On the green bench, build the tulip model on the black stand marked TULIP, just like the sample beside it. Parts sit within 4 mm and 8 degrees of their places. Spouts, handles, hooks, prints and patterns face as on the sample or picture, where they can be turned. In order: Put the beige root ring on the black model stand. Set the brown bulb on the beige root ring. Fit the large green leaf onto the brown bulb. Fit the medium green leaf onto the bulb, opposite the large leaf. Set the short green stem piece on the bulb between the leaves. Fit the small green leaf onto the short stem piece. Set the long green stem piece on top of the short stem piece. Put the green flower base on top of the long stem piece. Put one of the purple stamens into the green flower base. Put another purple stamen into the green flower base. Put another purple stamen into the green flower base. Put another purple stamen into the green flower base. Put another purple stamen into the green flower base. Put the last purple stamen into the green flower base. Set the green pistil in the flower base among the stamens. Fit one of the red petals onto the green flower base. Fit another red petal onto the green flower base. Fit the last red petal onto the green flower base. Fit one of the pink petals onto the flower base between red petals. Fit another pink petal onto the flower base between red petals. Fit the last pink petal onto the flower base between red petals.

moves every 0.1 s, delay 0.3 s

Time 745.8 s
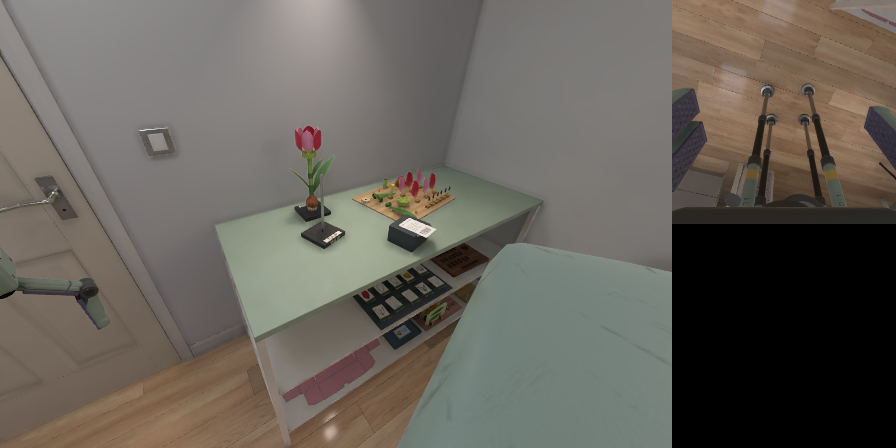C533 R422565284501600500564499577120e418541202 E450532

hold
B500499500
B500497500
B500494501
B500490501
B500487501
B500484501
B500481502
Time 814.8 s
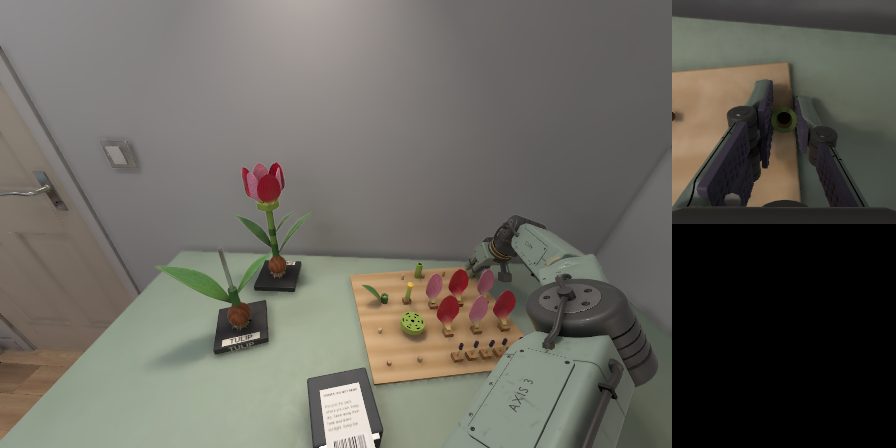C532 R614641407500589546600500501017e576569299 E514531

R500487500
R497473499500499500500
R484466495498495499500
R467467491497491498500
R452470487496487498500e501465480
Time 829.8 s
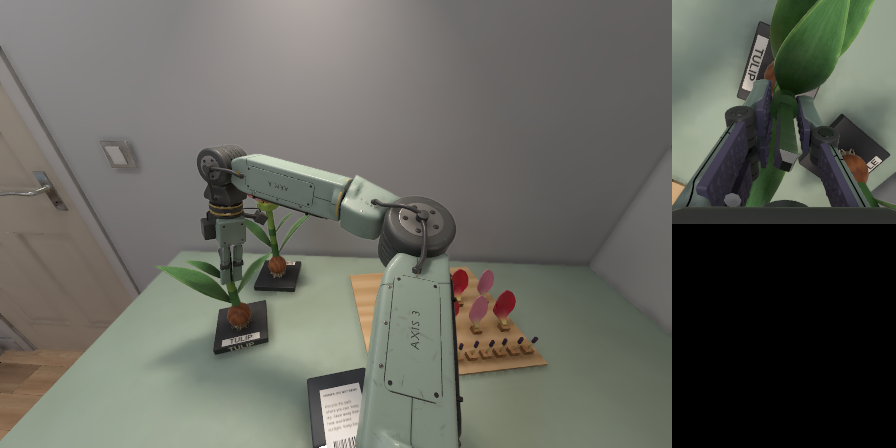C532 R440600359485598490442500581019e529554327 E514531

R500500500500500500507
hold
hold
hold
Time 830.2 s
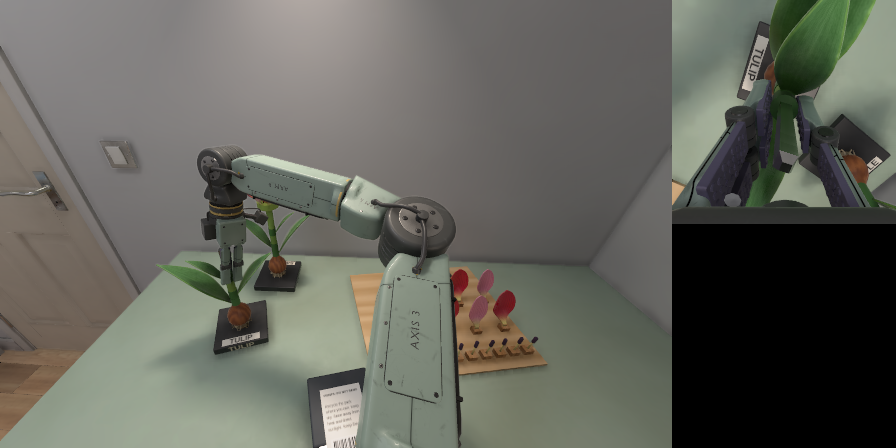C532 R440600359485598490442500581023e529554327 E514531

hold
R502482502
R505464504
R508455505
R513458506
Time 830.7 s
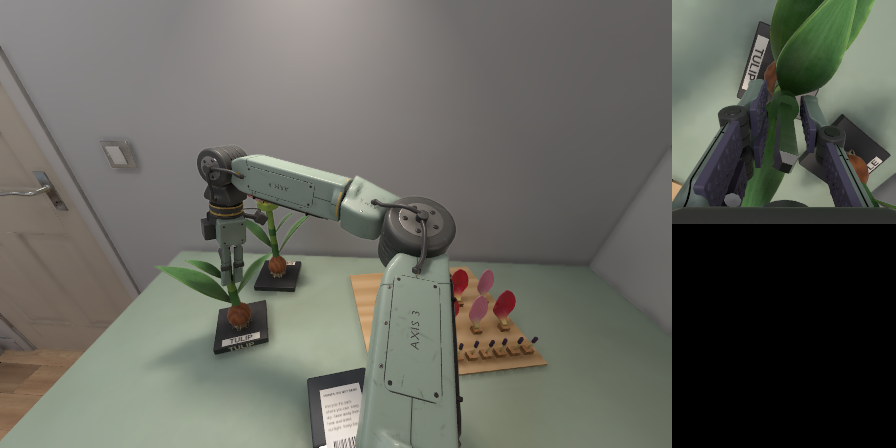C532 R440600359485598490442500581026e529554327 E514531

R530468511500504499500
R549480517500508499507
R561497520500512499500
R563511520500516498500e540507486
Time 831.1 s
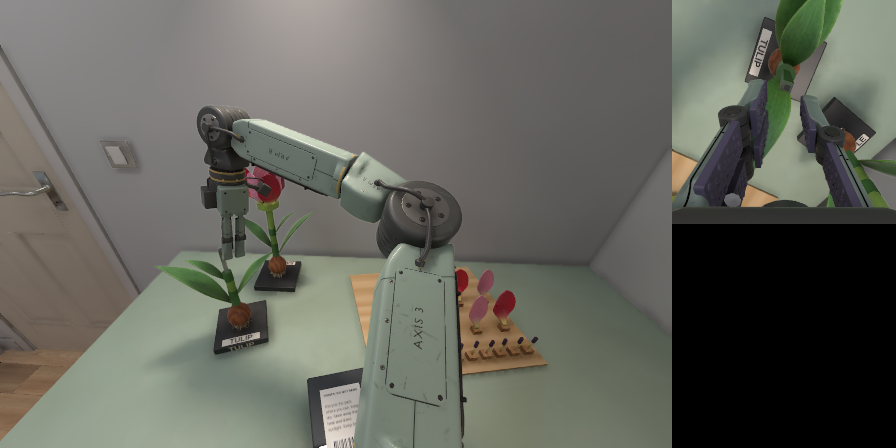C532 R445582362485598490442500582026e528547324 E514531

R564520520500519498500
R564524521500520498500
R561526520500520498500
R560527519500521498500
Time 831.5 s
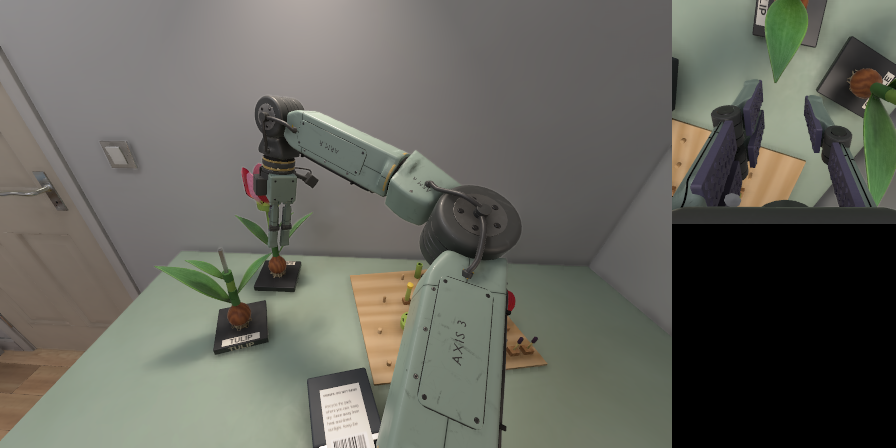C532 R474583372485599494463500593033e547548316 E514531

R560527519501521499500
R561527519501521499500
R562527520501521499500
R562527520501521499500
